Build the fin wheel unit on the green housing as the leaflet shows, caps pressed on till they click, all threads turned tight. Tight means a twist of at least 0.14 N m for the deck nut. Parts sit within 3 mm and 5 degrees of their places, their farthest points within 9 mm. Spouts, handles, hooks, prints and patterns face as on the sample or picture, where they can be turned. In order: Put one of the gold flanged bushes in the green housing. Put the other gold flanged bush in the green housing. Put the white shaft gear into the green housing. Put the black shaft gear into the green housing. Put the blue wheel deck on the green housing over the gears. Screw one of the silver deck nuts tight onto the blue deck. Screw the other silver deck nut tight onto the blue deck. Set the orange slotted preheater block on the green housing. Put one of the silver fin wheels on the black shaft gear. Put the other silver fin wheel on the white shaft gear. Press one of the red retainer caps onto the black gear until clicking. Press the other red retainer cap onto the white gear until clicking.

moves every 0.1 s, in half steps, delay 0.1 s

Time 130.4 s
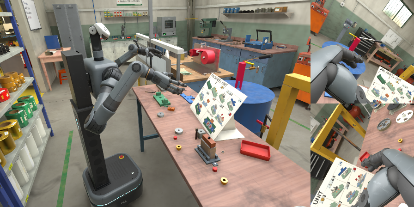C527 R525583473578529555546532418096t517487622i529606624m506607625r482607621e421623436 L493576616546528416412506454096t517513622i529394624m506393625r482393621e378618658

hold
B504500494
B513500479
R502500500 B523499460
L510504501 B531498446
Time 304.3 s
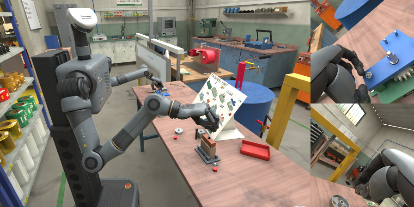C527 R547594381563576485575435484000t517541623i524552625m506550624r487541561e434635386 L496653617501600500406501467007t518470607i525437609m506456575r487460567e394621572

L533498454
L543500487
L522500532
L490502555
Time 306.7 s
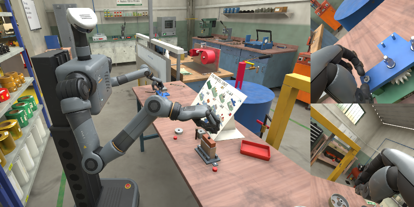C527 R548595380563577485575436483000t517541623i524552625m506550624r487541561e434635386 L497653616501600501406501467008t520471608i525436609m506456575r487460567e395621571

R502500502i500498499 L531502460t498500500
R501504490 L546500477
R499502490 L529498518
R496498498 L495502550
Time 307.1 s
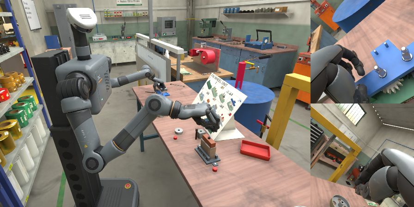C527 R548595380563577485575436483000t517541623i524552625m506550624r487541561e435635386 L503653611501600501406501467007t517471607i525437609m506456575r487460567e396622571

R496496504 L463500548
R499498508 L448502529t494498500
R501496512 L466502498t491497499
R501496510 L499504462t497498499
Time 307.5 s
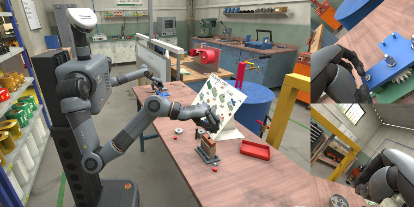C527 R548595380563576485575436483000t517541623i524552625m506550624r487541561e434635386 L496653616501600501406501467008t519471608i525437609m506456575r487460567e395621571

R502502498 L518502469t499499500
R501506486 L521500491
R497502490t501503499i500497499 L514496507i500503499
Li500501500
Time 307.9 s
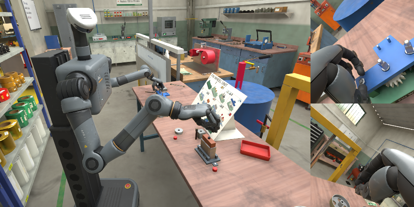C527 R548595380563577485575436483000t517541623i524552625m506550624r487541561e435635386 L500653613501600501406501467007t517470608i525437609m506456575r487460567e395622571

L500502506i500499500
R500500502
R502502498t500503499 L502498496i500499500
L515498485
